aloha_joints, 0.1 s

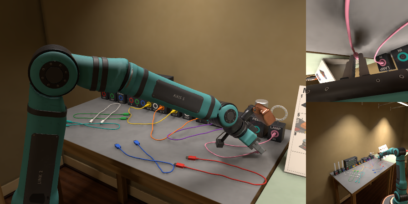R joints 14 9 108 -11 19 14, 839 -213 34, 66 -23 -71, 33 94 0, 10. Camera 23 -783 561, 50 80 -34, 84 -54 -3
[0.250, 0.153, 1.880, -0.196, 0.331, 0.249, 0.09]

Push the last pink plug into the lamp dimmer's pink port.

[0.230, 0.127, 1.830, 0.109, 0.402, -0.145, 0.00]
